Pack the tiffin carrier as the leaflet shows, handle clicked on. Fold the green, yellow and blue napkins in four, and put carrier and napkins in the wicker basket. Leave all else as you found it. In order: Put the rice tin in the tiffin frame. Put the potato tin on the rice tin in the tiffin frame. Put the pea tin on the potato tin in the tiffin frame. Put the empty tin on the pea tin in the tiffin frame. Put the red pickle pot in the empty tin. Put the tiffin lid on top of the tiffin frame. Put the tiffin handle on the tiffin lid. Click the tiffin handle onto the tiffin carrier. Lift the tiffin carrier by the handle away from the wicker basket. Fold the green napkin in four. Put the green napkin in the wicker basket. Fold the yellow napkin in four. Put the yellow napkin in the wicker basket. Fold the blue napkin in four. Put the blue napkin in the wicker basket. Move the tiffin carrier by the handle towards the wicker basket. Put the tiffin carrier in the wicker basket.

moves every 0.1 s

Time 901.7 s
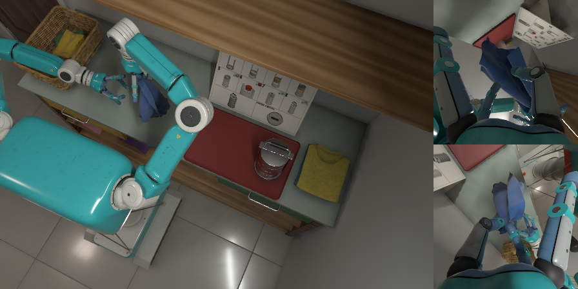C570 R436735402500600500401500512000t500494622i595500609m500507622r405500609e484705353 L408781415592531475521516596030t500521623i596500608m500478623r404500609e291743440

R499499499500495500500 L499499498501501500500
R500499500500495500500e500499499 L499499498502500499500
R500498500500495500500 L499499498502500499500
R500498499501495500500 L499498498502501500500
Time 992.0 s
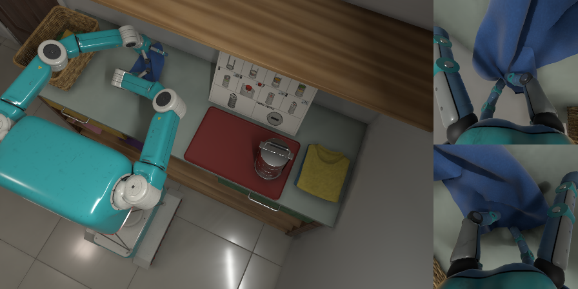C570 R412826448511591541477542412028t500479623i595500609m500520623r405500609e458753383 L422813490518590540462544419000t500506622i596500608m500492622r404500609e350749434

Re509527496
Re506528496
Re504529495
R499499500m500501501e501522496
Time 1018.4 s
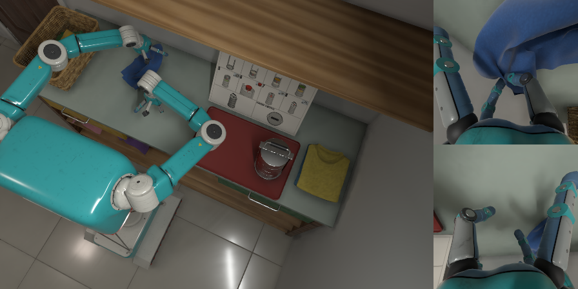C570 R437805413494599513458486590050t500468623i595500609m500532623r405500609e494770361 L422813490518590540462544419000t500506622i596500608m500492622r404500609e350749434

hold
hold
L498496498499500500500
L497492496
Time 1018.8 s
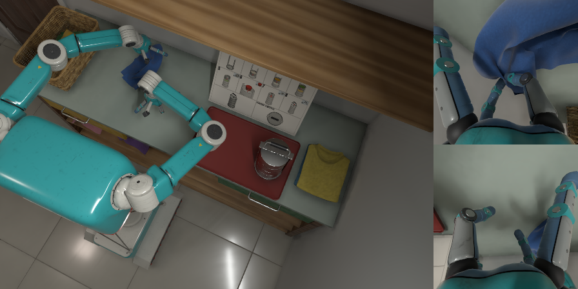C570 R437805413494599512458486590050t500468623i595500609m500532623r405500609e494770361 L422813490518590540462544418000t500506622i596500608m500492622r404500609e350749434

R500498499 L496488494499500501500
L495485492498501502500
L495483491497501501500
L494482491497501501500
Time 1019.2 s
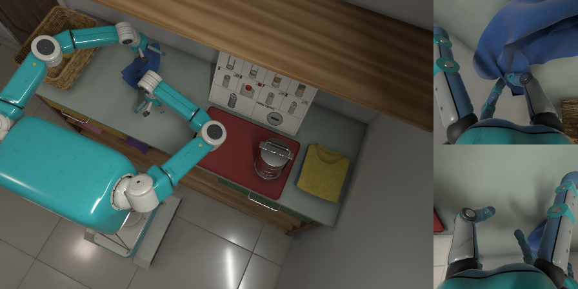C570 R437805413494599512458486590050t500468623i595500609m500532623r405500609e494770361 L420807487517591537461540417000t500506622i596500608m500492622r404500609e347744436

L493482491497500502500e494484500
L493481490497500502500
L494481490497501501500
L494481491497501501500
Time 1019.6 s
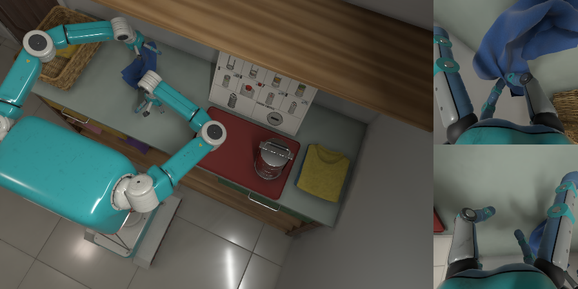C570 R437805413494599512458486590050t500468623i595500609m500532623r405500609e494770361 L417800483515593532459536416000t500506622i596500608m500492622r404500609e344738436

L493481490497501502500
L494482490
L494482490497500501500
L493482490497500502500
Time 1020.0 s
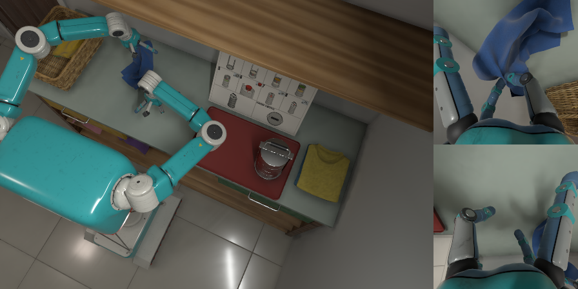C570 R437805413494599512458486590050t500468623i595500609m500532623r405500609e494770361 L414792479513595529458532415000t500506622i596500608m500493622r404500609e341733436

L493482490497500502500
L492482489497500501500
L492483489497500501500
L492483488497499501500
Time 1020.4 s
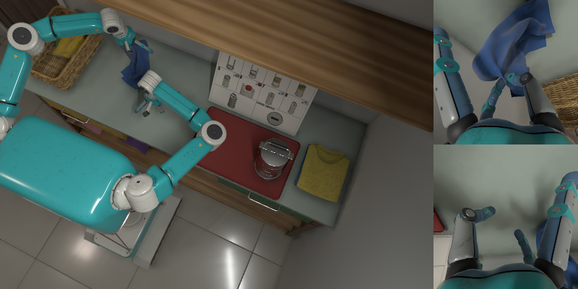C570 R437805413494599512458486590050t500468623i595500609m500532623r405500609e494770361 L411785474512596525457527414000t500506622i596500608m500493622r404500609e337728436

L492483488497499501500
L492483489497499501500
L491483489497499501500
L492483489497499501500
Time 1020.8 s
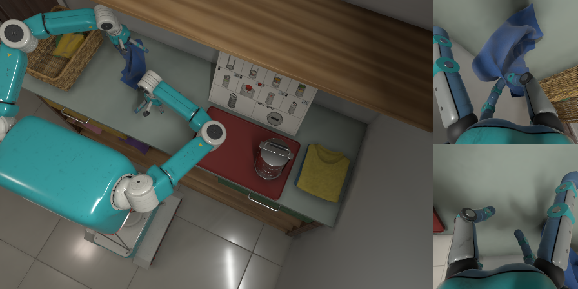C570 R437805413494599512458486590050t500468623i595500609m500532623r405500609e494770361 L407779470510597521458523412000t500506622i596500608m500493622r404500609e334724436

L492484488497499502500
L492484488497500502500
L492484488497499501500
L491485488
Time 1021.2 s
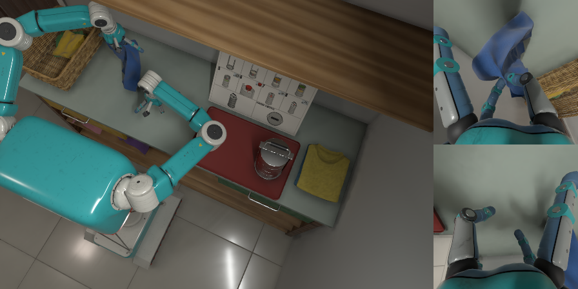C570 R437805413494599512458486590050t500468623i595500609m500532623r405500609e494770361 L404772465508598517459518411000t500506622i596500608m500493622r404500609e331720435

L491487486498498500500
L491488485498497500500
L492489484498496500500
L492490483499496500500
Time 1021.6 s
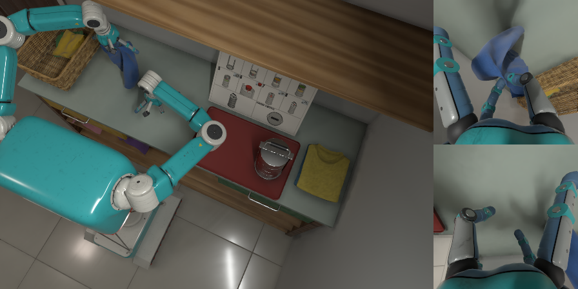C570 R437805413494599512458486590050t500468623i595500609m500532623r405500609e494770361 L400768458507599514463516408000t500506622i596500608m500493622r404500609e326716434

L491491482499496500500e490489496
L491491482499496500500
L491491482499496500500
L491491483499496500500
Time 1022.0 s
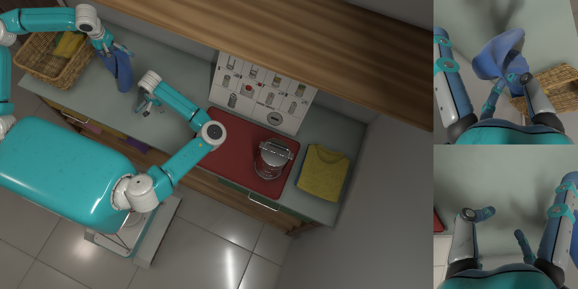C570 R437805413494599512458486590050t500468623i595500609m500532623r405500609e494770361 L396765451506599514469515406000t500506622i596500608m500493622r404500609e322712433

L491491483498496500500
L491491482498496500500
L491491482499495500500
L492490483499495500500
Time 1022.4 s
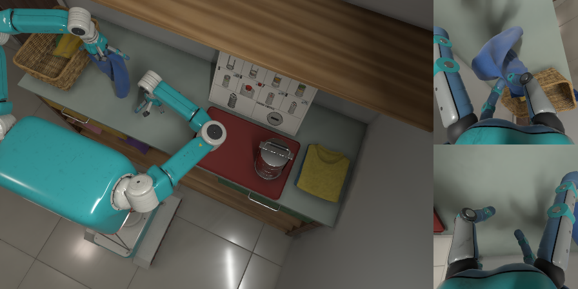C570 R437805413494599512458486590050t500468623i595500609m500532623r405500609e494770361 L392762444506599512476513404000t500506622i596500608m500493622r404500609e317709431

L492489483499495500500
L492489483499494500500
L492489483498493500500
L493489483498494500500e494490493
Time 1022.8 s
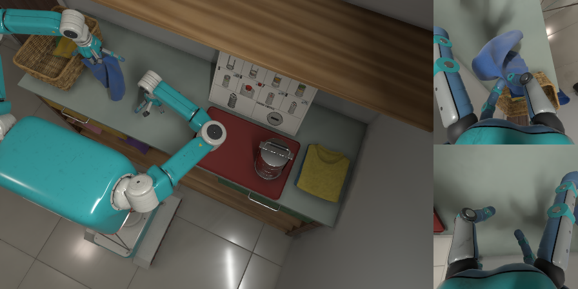C570 R437805413494599512458486590050t500468623i595500609m500532623r405500609e494770361 L389757437505599510484511402000t500506622i596500608m500493622r404500609e314706429

L494488485499494500500
L494486486499494500500
L495484489499495499500
L496483492499496499500
